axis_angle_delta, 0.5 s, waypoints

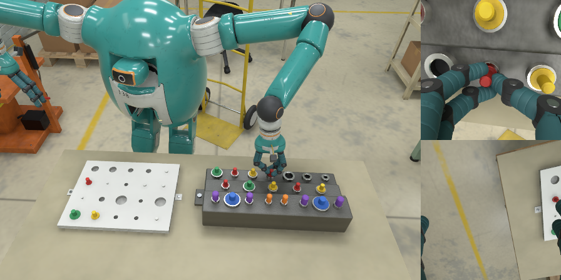R 340 -286 276, 0 0 -100, 0 100 0, 126, tips 0 -75 146, 12 74 147, -12 74 147. L 275 488 73, 5 13 -99, 17 -98 -12, 0, tips 0 7 144, 12 -11 147, -12 -1 143. Base. Camera 960 456 830, -71 -17 -69, -23 97 0

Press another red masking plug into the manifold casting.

right position: 0.0 0.1 0.1; rotation: -0.89 -0.46 0.02 0.1; index: 0.0 0.0 0.0; middle: 0.0 0.0 0.0
left position: 0.0 0.0 0.4; rotation: -0.59 0.79 0.18 0.3; thumb: 0.0 -0.9 -0.4; index: 0.0 1.7 -0.7; middle: 0.0 0.3 -0.2
base: 0.0 0.0 0.0
